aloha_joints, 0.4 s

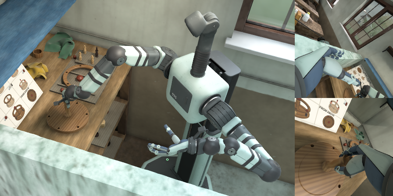R joints 118 3 0 79 49 -34 69, 531 -384 116, 0 -1 -100, -19 -98 1, 26, tips 13 20 105, 20 58 106, 6 58 106, -8 36 46. L joints 151 104 64 142 36 0 33, 420 216 446, 34 -93 11, -92 -31 25, 81, tips 13 10 103, 18 -89 104, 3 -89 105, -11 -90 102. Torso joints 756. Base. Camera 1026 869 1553, -44 -54 -72, -83 55 9
[2.637, 1.808, 1.124, 2.470, 0.635, 0.008, 0.580, 1.00, 0.013, 0.010, 0.103, 0.018, -0.089, 0.104, 0.003, -0.089, 0.105, -0.011, -0.090, 0.102, 2.065, 0.049, 0.000, 1.376, 0.848, -0.597, 1.196, 0.32, 0.013, 0.020, 0.105, 0.020, 0.058, 0.106, 0.006, 0.058, 0.106, -0.008, 0.036, 0.046, 0.756, 0.000, 0.000, 0.000]

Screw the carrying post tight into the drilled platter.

[2.636, 1.806, 1.123, 2.469, 0.633, 0.008, 0.579, 1.00, 0.013, 0.010, 0.103, 0.018, -0.089, 0.104, 0.003, -0.089, 0.105, -0.011, -0.090, 0.102, 2.064, 0.048, 0.001, 1.374, 0.848, -0.599, 1.193, 0.48, 0.013, 0.014, 0.105, 0.020, 0.065, 0.105, 0.006, 0.065, 0.105, -0.008, 0.034, 0.052, 0.756, 0.000, 0.000, 0.000]
